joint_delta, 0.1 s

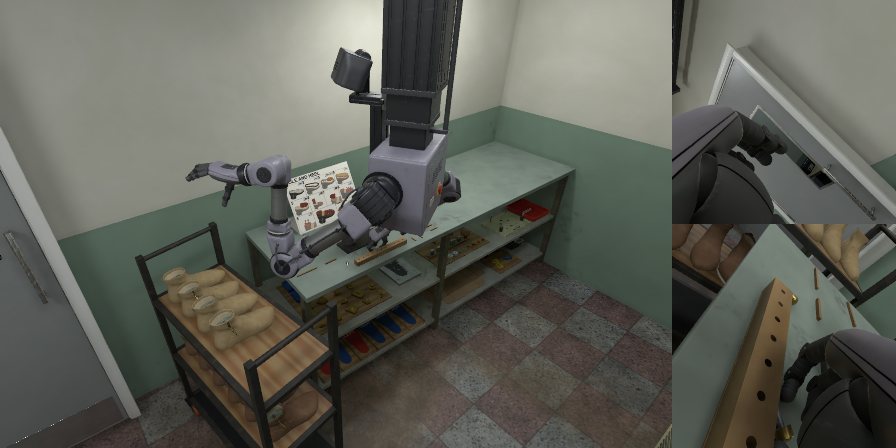R joints -28 37 88 84 -34 -85, 260 -427 2, 16 -7 -99, 68 73 6, 18, tips 15 23 108, 23 69 109, 5 43 74, -11 40 66, -27 38 59. L joints 44 12 138 1 -105 0, 514 339 673, 63 20 -75, -77 -1 -64, 96, tips 15 12 123, 26 -105 124, 5 -106 125, -16 -106 122, -40 -102 103. Torso joints 658. Base. Camera -308 1156 1232, 38 -75 -54, -90 -43 -3

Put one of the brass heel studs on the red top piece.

R501500497501499498499t500500500i500500500m500500501r500500500l500500500
